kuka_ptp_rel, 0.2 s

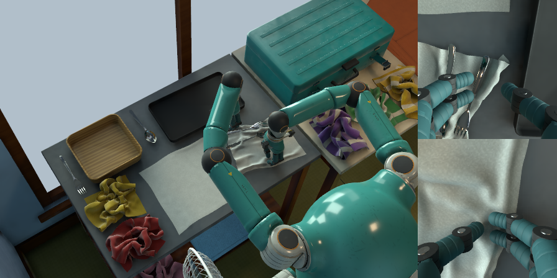R joints 110 44 -73 106 88 -89 -93, 451 -22 796, -2 1 -100, -100 1 2, 5, tips 0 -13 144, 12 10 145, -12 10 146. L joints 120 34 -73 56 -88 94 48, 637 49 859, 0 1 -100, 100 -1 0, 30, tips 0 24 145, 12 -23 147, -12 -23 146. Torso joints 350. Base. Camera -211 707 2466, 43 -29 -85, -53 -85 2

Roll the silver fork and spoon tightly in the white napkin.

R: GRIP(8.3)
L: PTP_REL {A1 0.30, A2 3.26, A3 0.87, A4 6.72, A5 0.88, A6 0.93, A7 3.77}
